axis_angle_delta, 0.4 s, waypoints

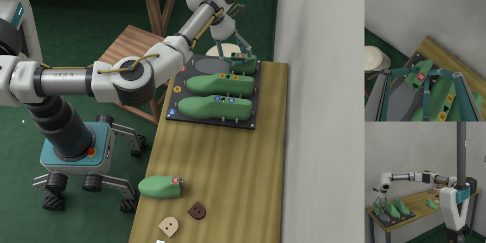R 742 109 75, 47 -6 -88, -4 -100 4, 20, tips 0 -25 199, 8 10 197, -8 9 197. Base. Camera 650 -704 1025, -10 51 -86, 100 5 -8

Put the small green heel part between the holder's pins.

position: 0.0 0.0 -0.3; rotation: 0.86 -0.34 -0.39 0.2; gripper: 0.5; thumb: 0.0 3.0 -1.1; index: -1.0 -2.6 -0.9; middle: 0.0 -1.6 -0.3
base: 0.0 0.0 0.0
